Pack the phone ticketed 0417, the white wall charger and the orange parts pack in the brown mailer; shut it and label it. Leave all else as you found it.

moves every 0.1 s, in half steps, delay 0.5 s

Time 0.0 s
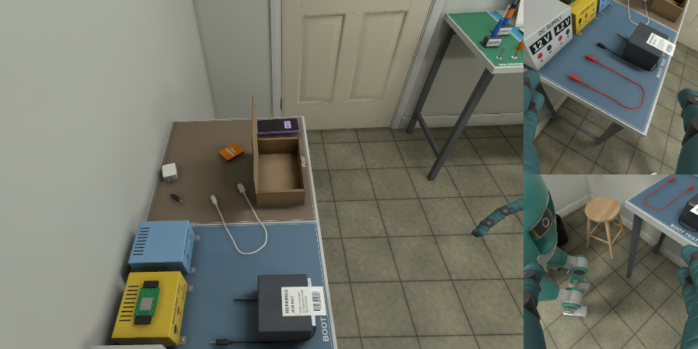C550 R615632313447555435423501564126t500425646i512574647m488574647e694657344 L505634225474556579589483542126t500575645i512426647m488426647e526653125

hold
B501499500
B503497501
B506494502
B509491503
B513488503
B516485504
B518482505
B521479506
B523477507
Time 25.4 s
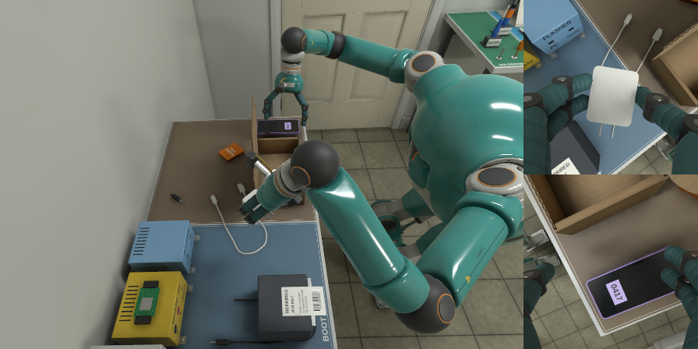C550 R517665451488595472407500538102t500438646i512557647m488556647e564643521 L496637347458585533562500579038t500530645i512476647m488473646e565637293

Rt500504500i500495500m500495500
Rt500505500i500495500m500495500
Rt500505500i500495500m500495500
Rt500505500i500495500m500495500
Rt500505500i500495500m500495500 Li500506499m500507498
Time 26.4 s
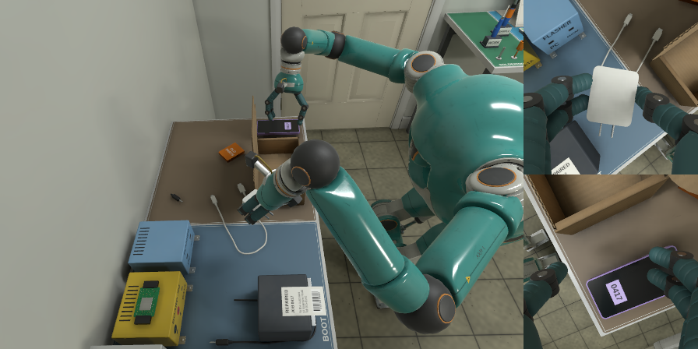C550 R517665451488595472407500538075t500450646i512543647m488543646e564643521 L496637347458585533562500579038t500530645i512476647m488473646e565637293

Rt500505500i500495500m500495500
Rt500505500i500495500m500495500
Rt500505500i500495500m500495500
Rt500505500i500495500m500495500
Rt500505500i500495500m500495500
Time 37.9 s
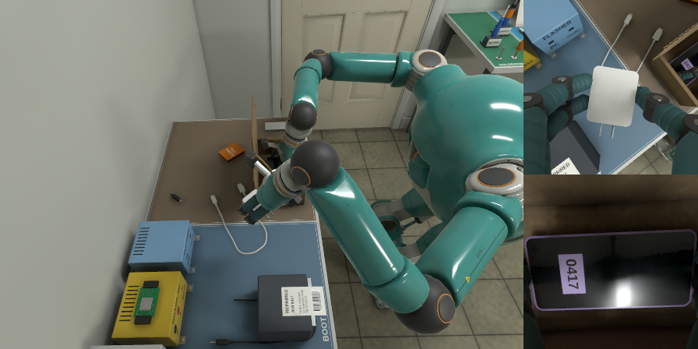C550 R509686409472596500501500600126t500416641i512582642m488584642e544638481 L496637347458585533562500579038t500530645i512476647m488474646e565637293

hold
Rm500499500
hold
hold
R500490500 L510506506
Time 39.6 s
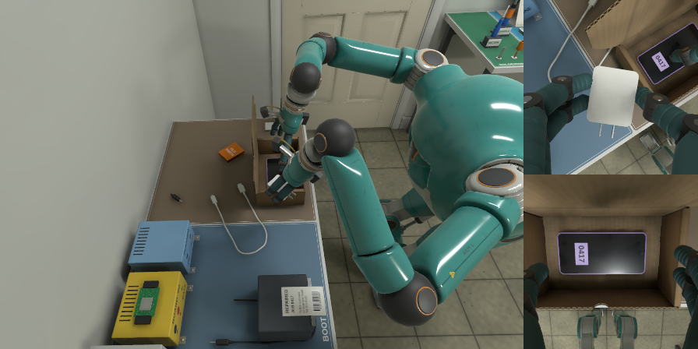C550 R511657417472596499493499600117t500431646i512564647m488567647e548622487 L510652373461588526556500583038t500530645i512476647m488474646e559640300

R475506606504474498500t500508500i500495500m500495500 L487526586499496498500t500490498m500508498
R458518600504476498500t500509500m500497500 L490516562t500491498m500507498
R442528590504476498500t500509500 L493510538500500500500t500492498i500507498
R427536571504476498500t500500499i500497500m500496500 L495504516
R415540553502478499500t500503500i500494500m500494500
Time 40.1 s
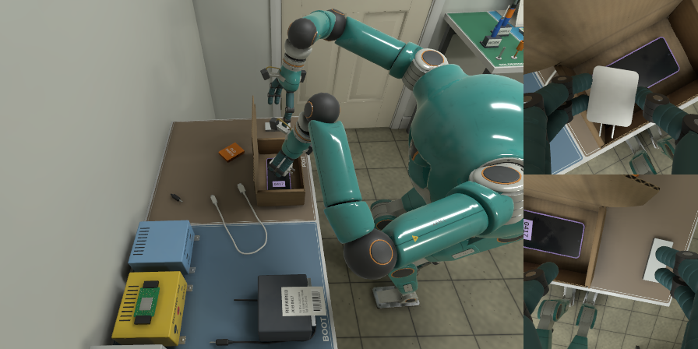C550 R511650448474597495470497595089t500442646i512548647m488548647e560620512 L510661400465591521551500586038t500530645i512476647m488474646e547639321

R407544530503480501500t500503500i500499500m500499500
R403544502503482501500t500506500i500498500m500498500
R412544468503484501500t500503500i500503500m500503500
R425540436503486501500
R446534413503490501500
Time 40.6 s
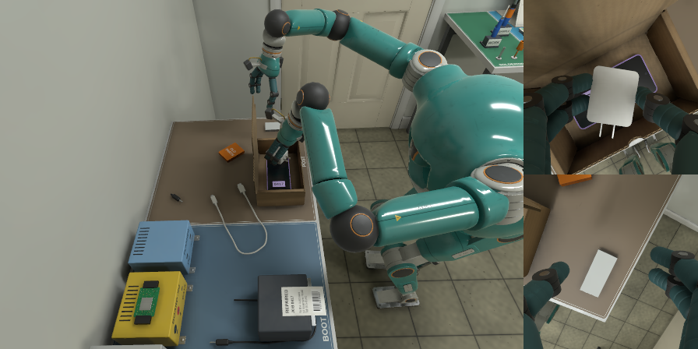C550 R494657470478597491450496586077t500449645i512544647m488543647e563626518 L509664410465591520550500586038t500530645i512476647m488474646e544639330

R467526397501494502500
R488518393
R501514400
R504508427
R504506452
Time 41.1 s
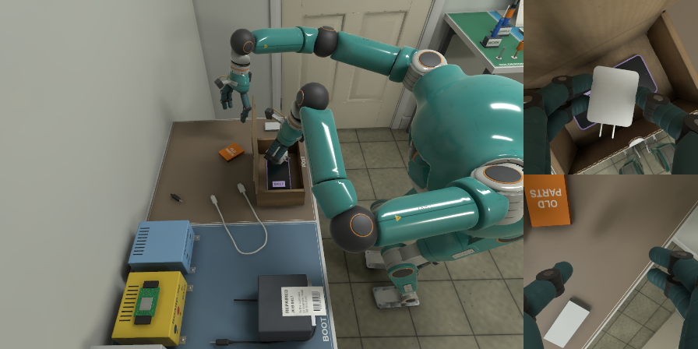C550 R473668460480597490438496579073t500454646i512545647m488545647e550631497 L509664410465591520551500586038t500530645i512476647m488474646e544639330

R502502478
R502500495
hold
R500500500
R500502500 L500504500
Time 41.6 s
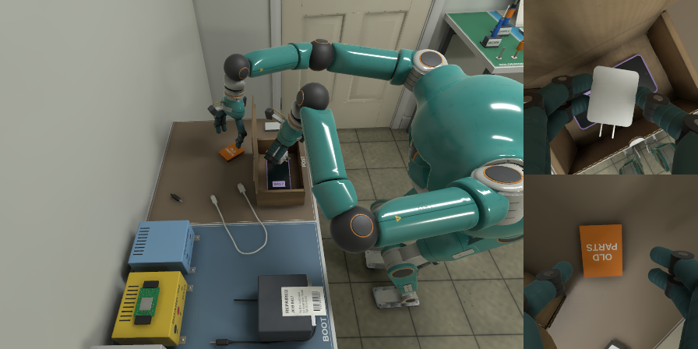C550 R472672438480597490438495578074t500454646i512545647m488545647e545632483 L509664409465591521551500586038t500530645i512476647m488474646e544639330

R499512498 L501518497
R499524498 L501534497500498500500
R499536498500502500500 L501552497
R499544498 L499564498
R500544500 L500564500
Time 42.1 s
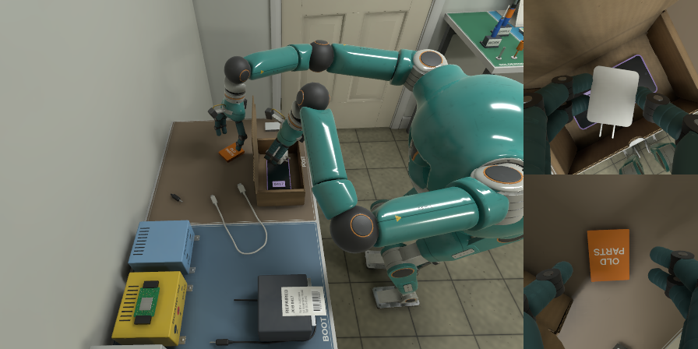C550 R472672437479597490438495578074t500454646i512545647m488545647e545632483 L509664410465591521551500586038t500530645i512476647m488474646e544639330

R500536500t500503500i500497500m500497500 L500554500
R500524500 L500538500
R500516500i500497500m500497500 L500524500
R500508500t500504500i500497500m500497500 L500510500
Rt500509500i500493500m500493500 L500504500
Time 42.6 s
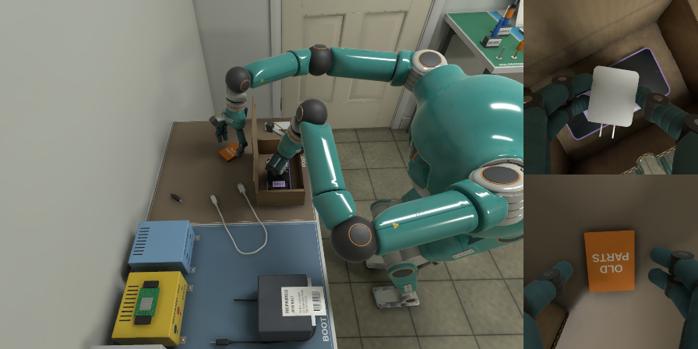C550 R472682437479597490438495579074t500454646i512545647m488545647e545637484 L509678409464591520550500587038t500530645i512476647m488474646e545647328

Rt500501500i500499500m500499500
Ri500501500m500501500
Rt500504500i500496500m500496500 Lt500493499i500505499m500504499
R499504503t500505500 Lt500498500i500502500m500501500
R499500503 Lt500501500i500499500m500499500
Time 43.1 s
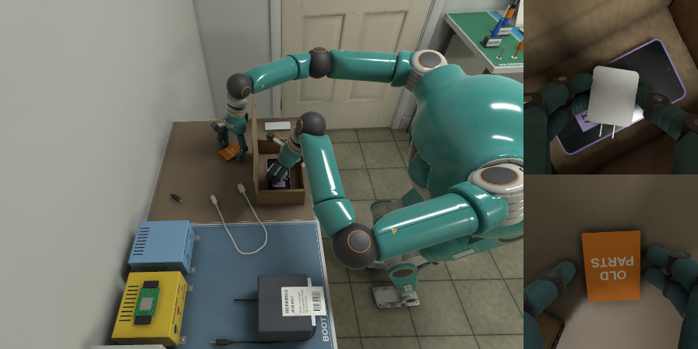C550 R472685436479597489438496579066t500457645i512541647m488541647e545639484 L509684409464591520550500587038t500530645i512476647m488474646e546650327

Rt500505500i500495500m500495500 Lt500502500i500498500m500498500
Rt500505500i500495500m500495500 Lt500503500i500497500m500497500
Rt500505500i500495500m500495500 Lt500504500i500496500m500496500
Rt500505500i500495500m500495500 Lt500505500i500491500m500493500
Rt500499500i500495500m500499500 Lt500502500m500492501
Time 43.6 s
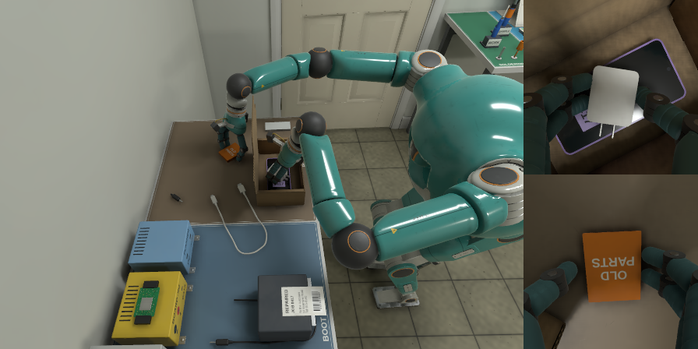C550 R472685437480597489438496579058t500461645i512536647m488536647e545638484 L509684409464591521550500587039t500531646i512475647m488473646e546650327

Rt500503500i500498500m500498500 Lt500501500m500492501
R500500500t500508499i500496499m500495499 L500500500
R499490498t500513498i500493498m500491498 L500490500
R499480503t500514497i500491498m500490498 L500472500t500496500i500505500m500503500
R499468519t500513497i500491498m500488497 L502442495t500488500i500512500m500512500
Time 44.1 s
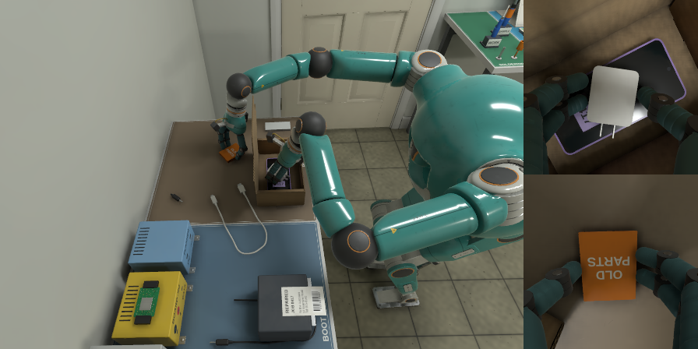C550 R472684437479597490438495579051t500463646i512531647m488532647e545638484 L509684409464591520550500587051t500536645i512468647m488468646e546650327

R499464544t500513497m500486497 L505420484500504500500t500489500
R504466571 L516428450500514500500t500495500i500506500m500511500
R513472591 L527448415503524501500t500497500i500503500
R530474593500498500500 L525468394503534501500t500496499i500503499m500503499
R548470585500496500500 L515482385501538502500t500499500i500501500
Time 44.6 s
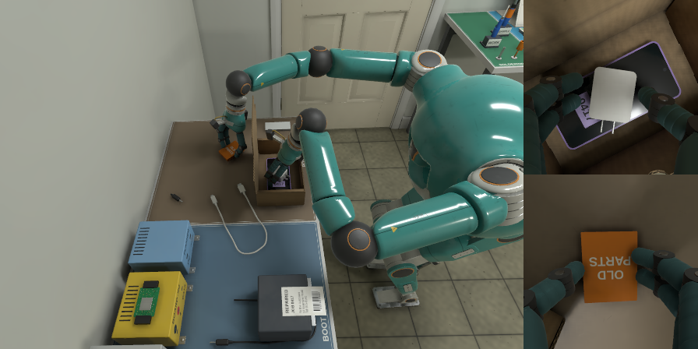C550 R471681438479597490438495579046t500467645i512527646m488532647e545636485 L509677409464591520550500587047t500532646i512469647m488466647e545647327

R568466568e550482589 L502496385501540502500t500499500
R583466544502496499500e552478579 L491506387502540499500
R593470513e548480563 L486512389502534499500
R596474485499496498500e539484547 L488516397501526502500m500500501
R587476455 L491508423501516502500
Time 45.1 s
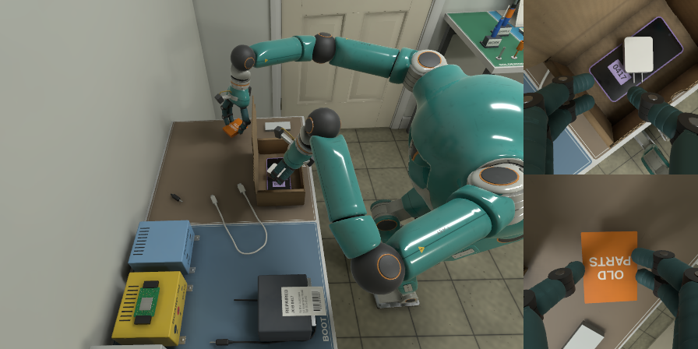C550 R478672461479597490437495578046t500467645i512527646m488532647e553633504 L514664386469590529569500572029t500523645i512477646m488477646e555642305

R578482433499498498500 L497504452500508500500
R561484415499498498500 L499502478
R545486403499498498500 L499502494
R528490396
R516490394499498498500
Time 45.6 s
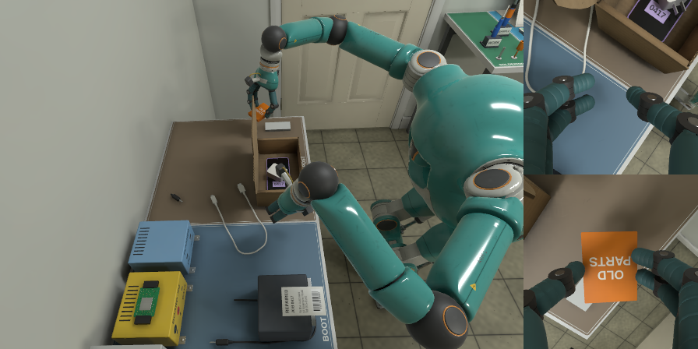C550 R502664462479597489435494576046t500467645i512527646m488532647e564628520 L512667359478590538586500551030t500524645i512477647m488477647e572643286

R506494392499496498500e455490420 L500500500
R496498395e461488414
R487504400
R483510409
R484506432
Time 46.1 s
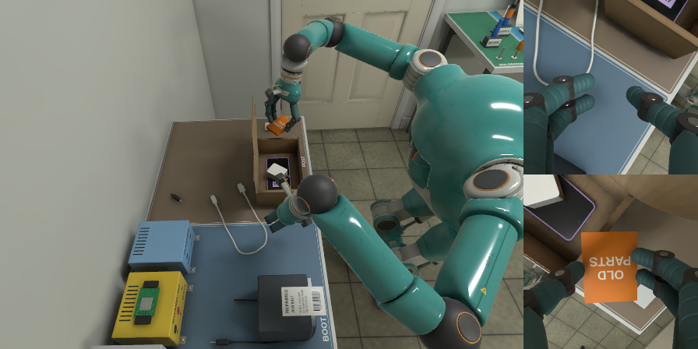C550 R513661436480597489434495575046t500467645i512527646m488532647e555627507 L511667356478590538587500550030t500524645i512477647m488477647e574642285

R489506458
R495502482499498503500
hold
R500500500
hold
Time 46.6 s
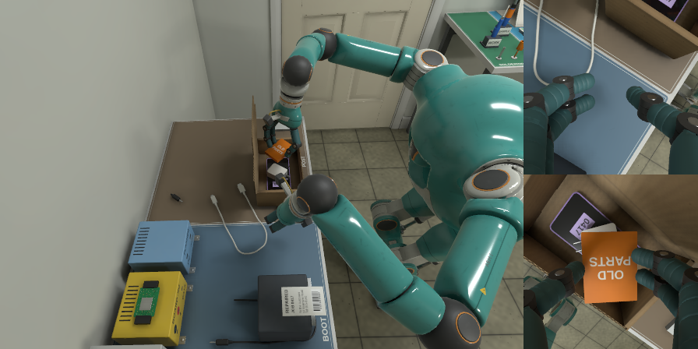C550 R510662411481597489433495574046t500467645i512527646m488532647e547625485 L511667356478590538587500550030t500524645i512477647m488477647e574642285

R500502500
R500512500
R498524501
R498540501
R501552502
R501548502
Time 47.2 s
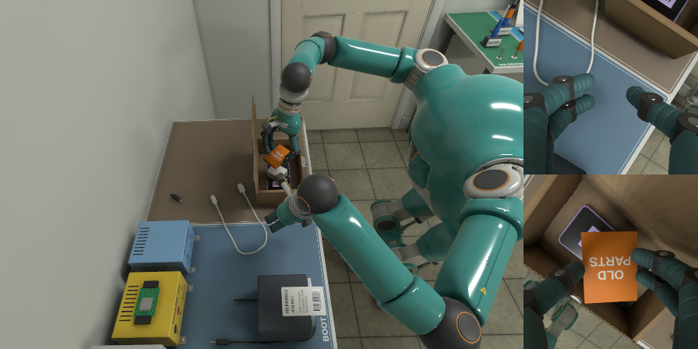C550 R510662409480597489432494573046t500467645i512527646m488532647e546625483 L511667356478590538587500550030t500524645i512477647m488477647e574642285

R500536500
R502524499
R502518499t500509499i500495500m500489498
Rt500503500i500498500m500496500
Rt500499500i500501500m500501500
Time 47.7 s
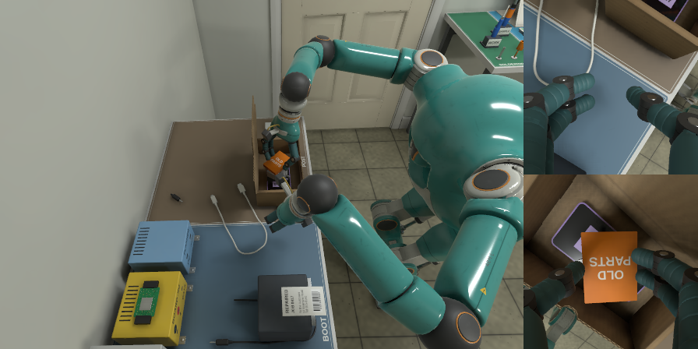C550 R509672409480597489432494573046t500467645i512527646m488532647e546631485 L511667356478590538587500550030t500524645i512477647m488477647e574642285

R498508501501500497500t500498500i500502500m500502500
Rt500497500i500504501m500503500
Rt500496500i500506501m500504500
Rt500493500i500514502m500507500
Rt500495500i500516501
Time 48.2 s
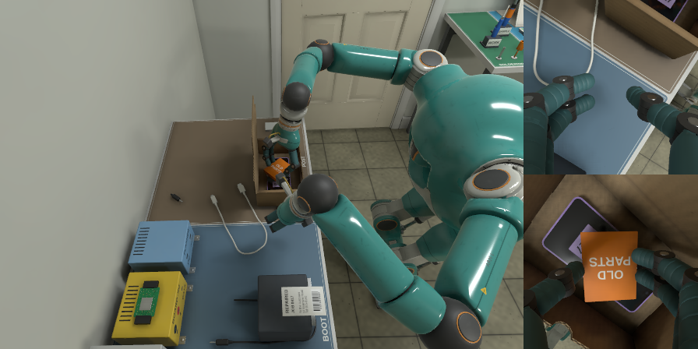C550 R509676409479597488432494573047t500466646i512527646m488532647e546633485 L512667356478590538587500550030t500524645i512477647m488477647e574642285

Ri500515501
Ri500510500
Ri500501500
Ri500496500
Ri500494500
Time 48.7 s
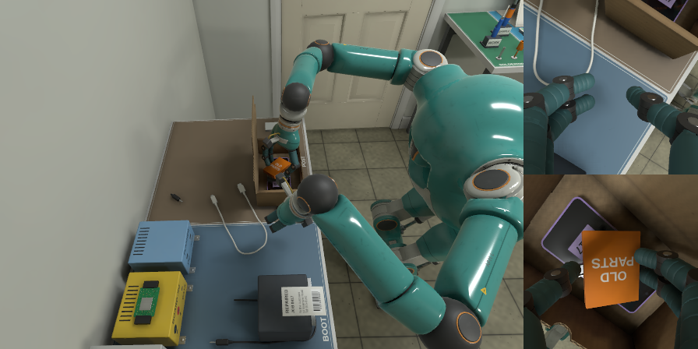C550 R509677409479597489432494573060t500460646i512535646m488538647e546633485 L511667356478590538587500550030t500524645i512477647m488477647e574642285

hold
hold
hold
L500498500
R502492499e502494499 L500492500e498498501
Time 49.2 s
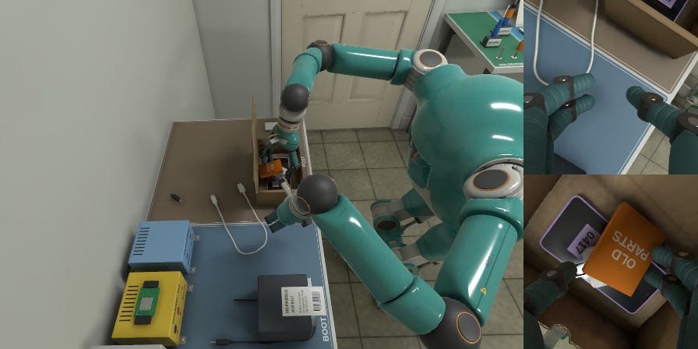C550 R509677409480597489432494573067t500458646i512544647m488540647e546633485 L511667356478590538587500550030t500524645i512477647m488477647e574642285

R502478499i500498500e502484499 L500478500e499490503
R500464500i500499500e504474498 L500466500e498478505
R498454501e505466497 L500454500499500503500e498468505
R500452500499500503500e505462497 L500454500e498466505
R500466500e506468499 L500464500e500470504
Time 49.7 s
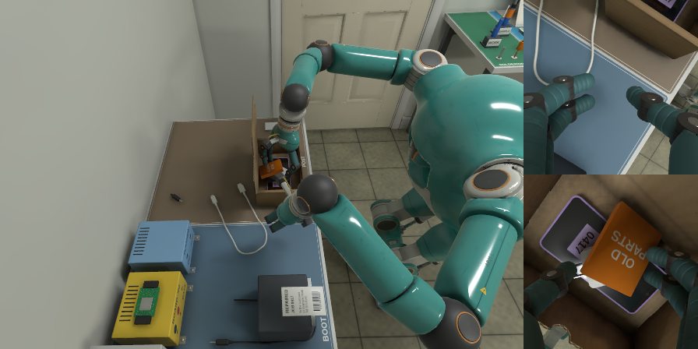C550 R509676409480597489432494573065t500458646i512541647m488540647e546633485 L511666356478590538587500550030t500524645i512477647m488477647e574642285

R500464500e505464497 L500462500e503464505
R500454500e507456496 L500456500e505458504
R500454500e510452497 L502454499e505456504
R500454500e510450497 L502454499e506454503
R500454500e512452496 L500456500e506454503
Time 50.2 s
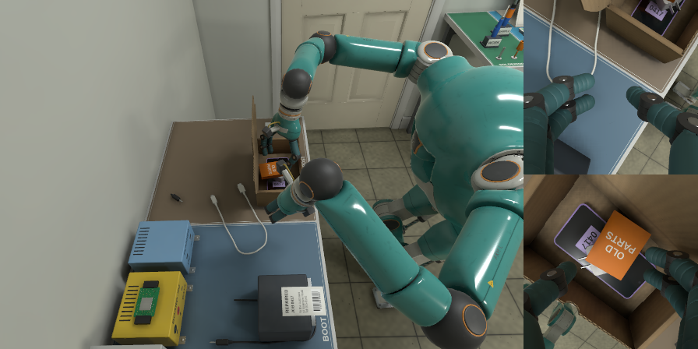C550 R509665409479597489432494573065t500458646i512540647m488540647e547624485 L511655356477590538587501550030t500524645i512477647m488477647e573634287

R500456500e512452496 L501454502501500502500e507454505
R500456500e514450497 L500456500e509454504
R502462499e516452496 L500462500e510454506
R500458500e518450495 L500458500e509450509
R500462500e520450494 L500460500499500498500e511452508
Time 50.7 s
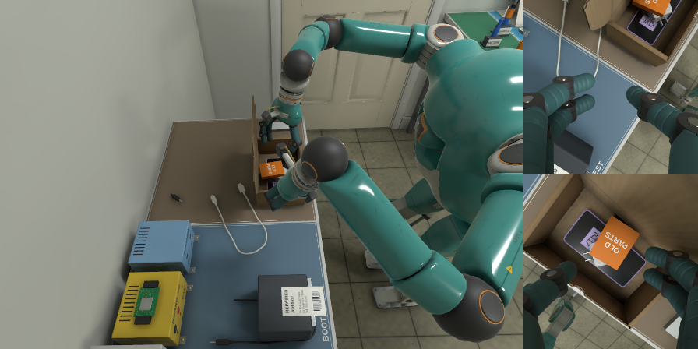C550 R509652409479597489432494573065t500458646i512540647m488540647e550611484 L512642356477590538587501550030t500524645i512477647m488477647e574622288

R501478502e520460491 L500476500e512460509
R500492500501500497500e520472491 L498494501501500497500e514472509
R498506501 L497506499501500497500
hold
hold
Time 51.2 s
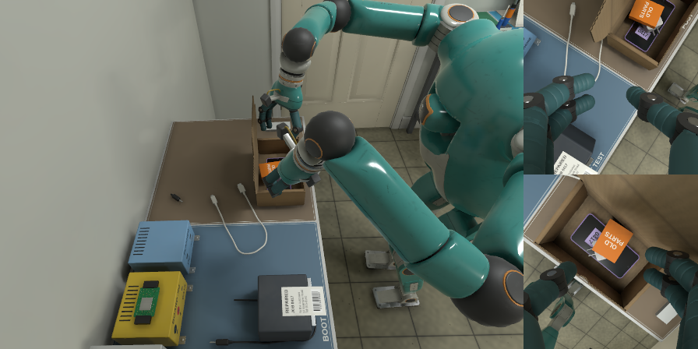C550 R509640409479597488432494573065t500458646i512540647m488540647e554597482 L512630356477589538587501550030t500524645i512477647m488477647e577609289

hold
hold
R510490515498496501500t500505500i500495500m500495500 L481500519497514499500
R518482533497490499500t500512500i500488500m500488500 L458506541496532500500
R523470560496478500500t500512500i500488500 L442512556493550499500
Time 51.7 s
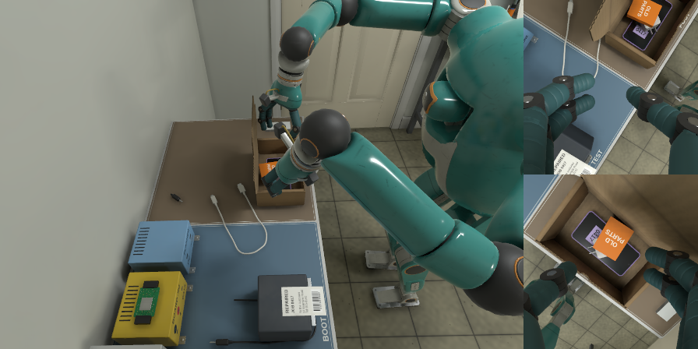C550 R509641409480597489432495573065t500458646i512540647m488540647e556594481 L511631356479590538587499550030t500524645i512477647m488477647e579606291

R528456581491464500500t500512500i500488500m500488500 L436518562492562498500
R516440593489452501500t500502499i500498499m500497499 L441524559493554499500
R494428594489444501500t500506499i500495499m500494499 L453528548496538500500
R459440579488442499500t500504500i500496500 L471520527498520501500
R426462560488444499500t500505499i500496499
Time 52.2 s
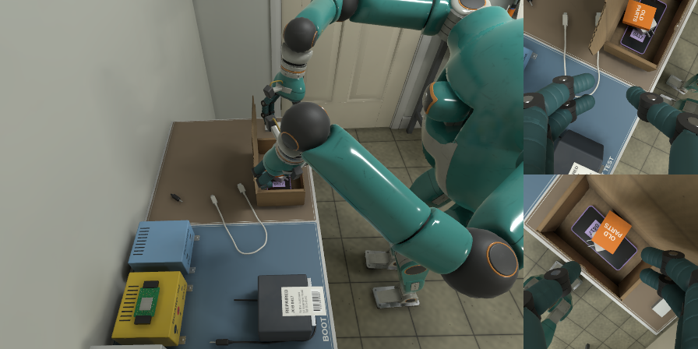C550 R513637416481597485426496567048t500467646i512532647m488532647e559593490 L504632363487591539595500530030t500524645i512477647m488477647e569606302

R416502547491450500500t500508498i500493498m500493498
R425544538492456502500t500501500i500499500m500499500
R445566532494468501500t500504500i500497500m500497500
R469558523498484501500t500499501i500502501m500501501
R486532512t500498501i500501501m500501501
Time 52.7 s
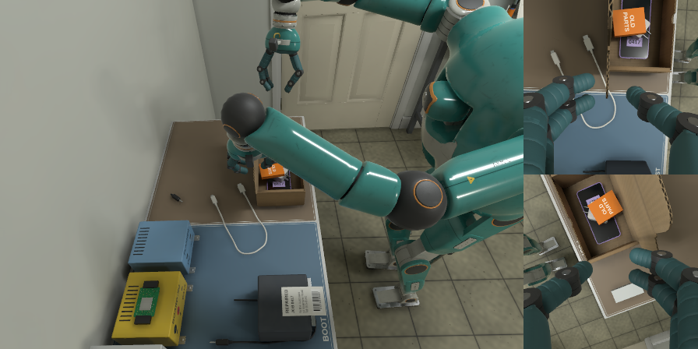C550 R507622438492594467403500524032t500475645i512524646m488524646e565591504 L494638373501593537600500499030t500524645i512477647m488477647e559604321

R496512505
hold
hold
R500500500
R501506497t500505500i500495500m500495500 L499508503t500495500i500506500m500506500
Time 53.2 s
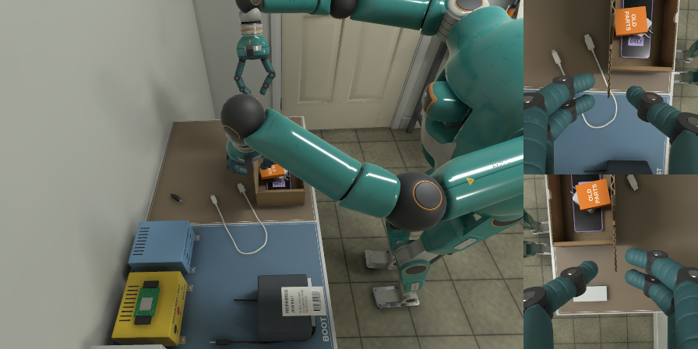C550 R494634445500593462400501500027t500478645i512522646m488522646e561597497 L494638373500593537600500500030t500524645i512477647m488477647e559604321

R500518491 L498520505
R498532483i500495500m500494500 L497534511500498500500i500506500m500506500
R496542480t500501500i500498500m500498500 L497546515i500502499m500503499
R497542481t500505498i500495498m500495498 L500546516t500494498i500505498m500505498
R500534487t500505500i500495500m500494500 L500534513t500495500i500505500m500506500
R501518490498504501500m500495500 L500518509498494501500m500504500
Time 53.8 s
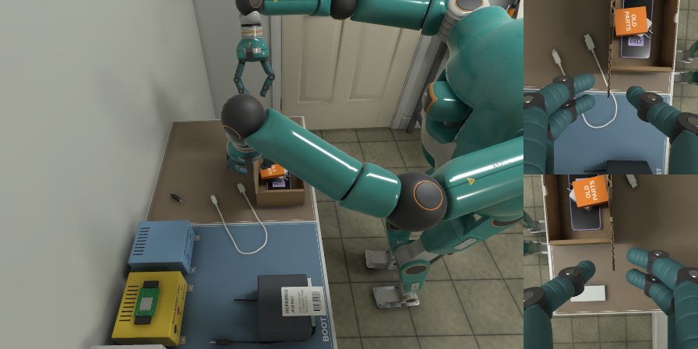C550 R494636445500593463400500501026t500478645i512521647m488521647e561599497 L494639373500593537600500500025t500522645i512479647m488479647e559605321

R504508495498512501500i500497501 L504508503500488500500t500498501i500503501m500503501
R509502500500524500500t500504500i500495500m500495500 L507504501500476500500t500496500i500505500m500505500
R512500498500536500500t500504500i500495500m500495500 L512500501500462500500t500496500i500505500
R516500496501552502500t500504500i500495500m500499500 L515500503500448500500t500496500i500505500m500505500
R520500494500568500500t500504501i500495500m500501500 L519500506500434500500t500496500i500505500m500503500
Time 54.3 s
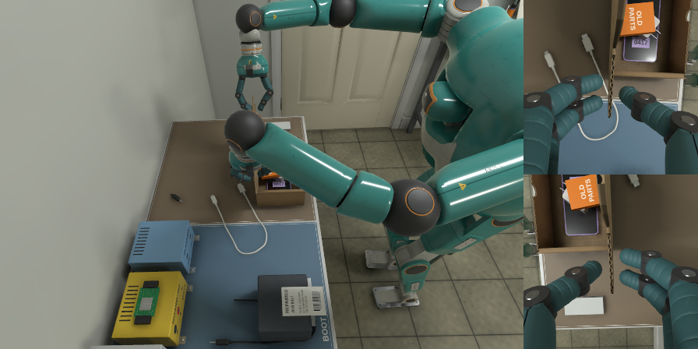C550 R493646441500593463400500501012t500485645i512515646m488514646e560603495 L493649377499593537600500501011t500515645i512486646m488487646e559610322

R522498490500574500500t500500501i500495500 L521500509500424500500t500498499i500502499m500503499
R521498484500576500500t500503499i500497499m500493498 L519500515500422500500t500493496i500505497m500509496e509510486
R517498482500578500500t500508496i500494497m500486495 L517500518500422500500t500488493i500508495m500515493
R516500480498578501500t500514492i500491494m500480492 L516500521500422500500t500486493i500509496m500518492
R516500475496578502500i500491495m500479491 L515500524501420502500m500518492
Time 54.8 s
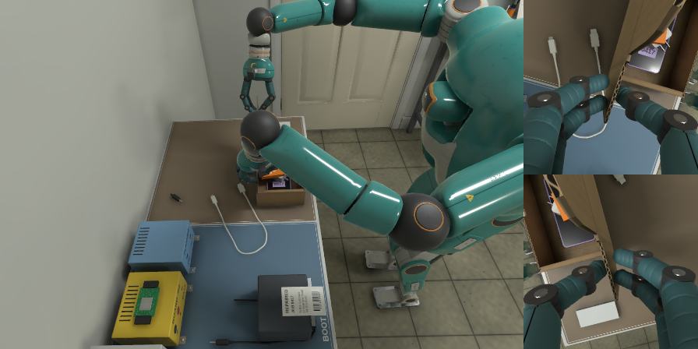C550 R496646440486593465406499535004t500489645i512509647m488511647e565604505 L496650377487593535594500535003t500511646i512492647m488490647e563612313

R514500472497580504500t500513494i500491496 L514500526502420504500i500508497
R513500473498572505500 L512502526501428506500i500509496m500515494
R509500475497560506500i500489495m500483493 L510504522502440508500i500511495m500513494
R514504479496544509500 L514506517503456510500
R521508484496530514500t500511494i500487494m500485494 L521510514505470513500i500512494m500510495e499524512
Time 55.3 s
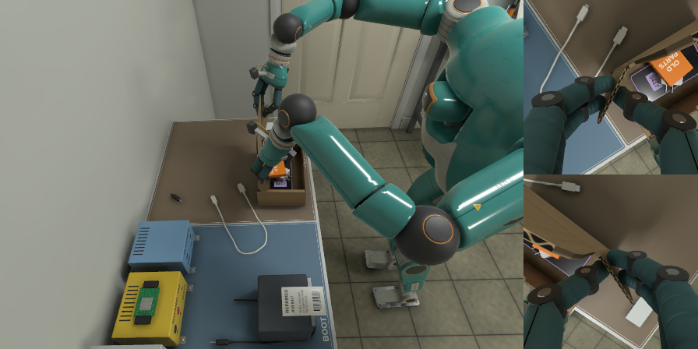C550 R501647437466592482453499588000t500492644i512504645m488513648e565601506 L500650381466593517547501588000t500508644i512496645m488490647e563614314

R529516487496518518500 L530518509503482519500
R537524489494512523500 L538526507503488523500
R541534492495504528500 L541536505504496528500
R543544495496498531500 L540546503503502530500
R539550497500492530500t500505497i500493497m500492497 L538550502497508529500t500489495i500514494
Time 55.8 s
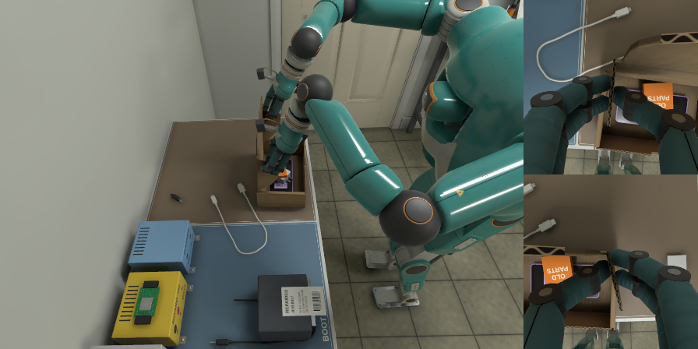C550 R504647433455589502506501600000t500493644i512507646m488510647e562601499 L504651385455589497493500600000t500508644i512494646m488493646e561616320

R529552498507486526500t500500501i500500501m500499500 L530548500492514527500
R517542502509486520500t500499500i500501500m500502500 L519540501491514521500
R510532501509490513500t500497500i500502500m500503500 L510528501491510514500
R513512502506494503500t500496500i500502499m500504500 L505516502492508507500
R520492503503498494500t500491501i500507500m500507500 Lt500490496i500516493
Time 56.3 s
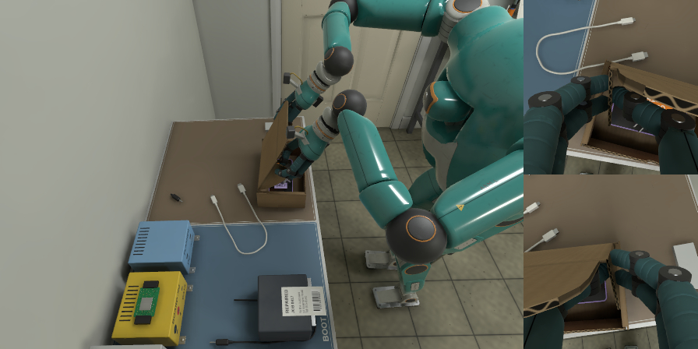C550 R515654432433575502511507599000t500493644i512506645m488510647e565609505 L514658385433575497488493599000t500508644i512493645m488493646e566626314

R531474504498500483500t500488501i500512499m500510499e502470508
R546464505491502475500t500489501i500513500e506462515
R556464506478506464500i500508500
R556476506462512455500i500502500m500502500 Lt500489495i500513494
R547480502448518453500i500499500
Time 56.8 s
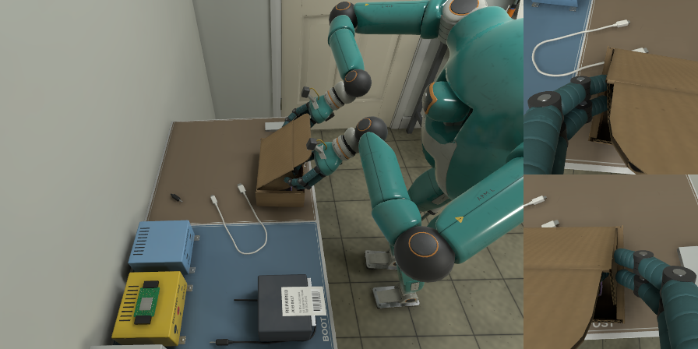C550 R520660432425566500502502600006t500489644i512512646m488513647e566613506 L518664385423563499497498600000t500508644i512493645m488493646e569629311

R538480498439520458500
R527478492434522463500
R518476488432524466500
R511472483430524472500e563516554
R507472480429524474500e561520546
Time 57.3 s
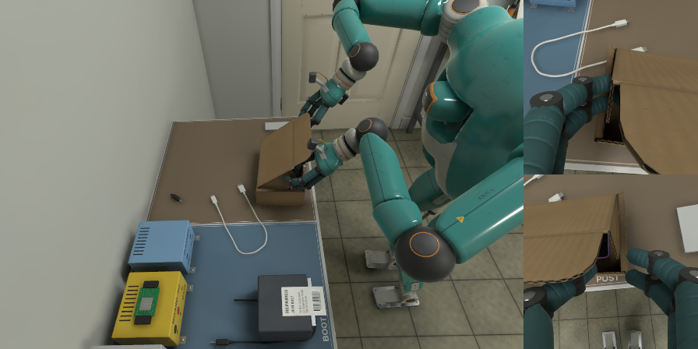C550 R534653432447584487511522597028t500477645i512523646m488522646e572606517 L518664385423563499498498600000t500508644i512494645m488493646e569629311

R504472473430524476500
R498476467434524479500
R488476457440520482500
R480480445448516487500
R475484445457514491500
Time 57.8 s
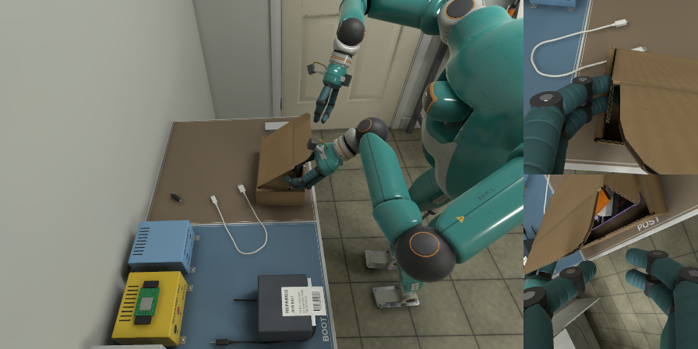C550 R540646428466575443543566562028t500477645i512522646m488522646e589611532 L518664385423563499498498600000t500508644i512494645m488493646e569629311

R479490457469510494500
R487494475483504498500
R495498491
hold
hold
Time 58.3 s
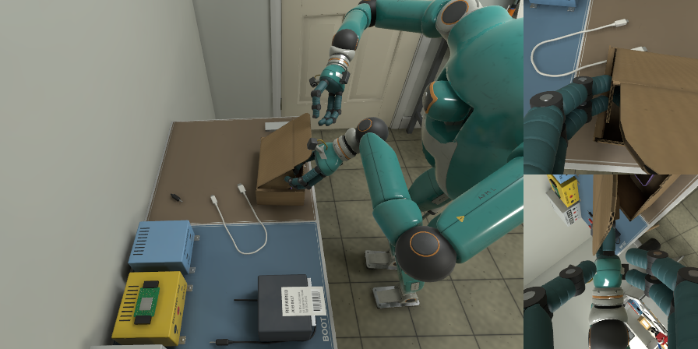C550 R538639416463541416562577510028t500477645i512522646m488522646e592627530 L518664385423563499498498600000t500508644i512494645m488493646e569629311

R492512493500504500500t500505500i500496500m500496500 Lt500483491i500519490m500515493
R484522488500510500500 Lt500485492i500515492m500513494
R478528485500510500500t500505500m500496500e494536476 Lt500495498i500505498m500504498
R477526487500510500500t500505500i500496500m500496500e492530477 Lt500501500i500499500m500499500
R482520492t500505500i500496500m500496500e496520484 Lt500503500i500498500m500498500
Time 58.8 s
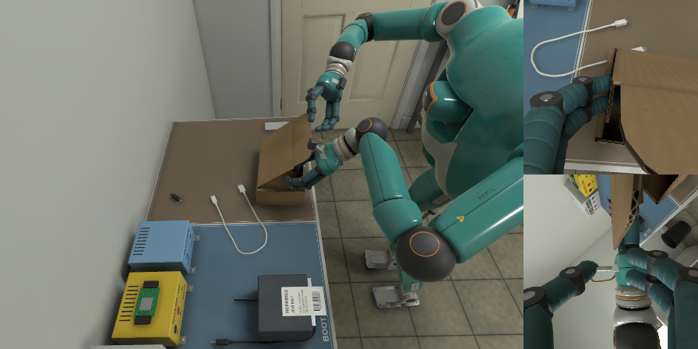C550 R535637411461532413564577500028t500477645i512522646m488522646e592632528 L518664385423563499498498600000t500508644i512494645m488493646e569629311

R489512497t500505500m500496500 L501502497t500504500i500497500m500497500
Rt500505500i500496500m500496500 L514490497498500492500t500505500i500496500m500496499
R498502501t500501500i500496500m500496500 L531478495499500485500t500513501i500486501m500487500e491470496
R500500500t500499500m500496501 L540466476497502477500e494444476
Ri500496500m500496500 L542466452496506468500e512438450
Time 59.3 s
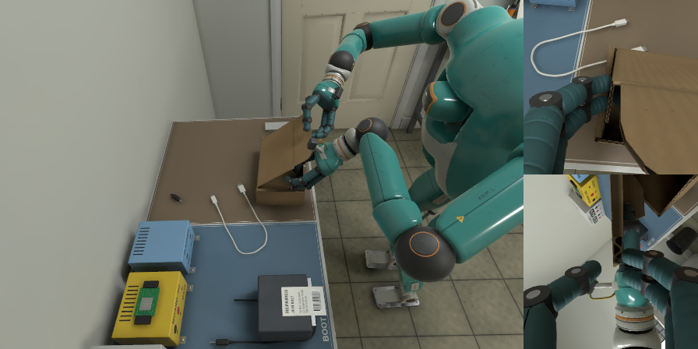C550 R531643408455532416564577495016t500484645i512517646m488517646e590640522 L518665385423564499498498600000t500509644i512493645m488491647e569629311

Ri500496501m500495500 L525480416496514463500m500496500e544440413
R502502499501500502500i500496501m500494500 L499494394497522465500i500497500
R506508499500500509500i500495500m500495500 L459496411496528472500
R512516498501500518500t500502500i500497500m500498500 L420488448497532481500
R518524499503500526500t500508497i500495498m500496498 L390488486499536489500
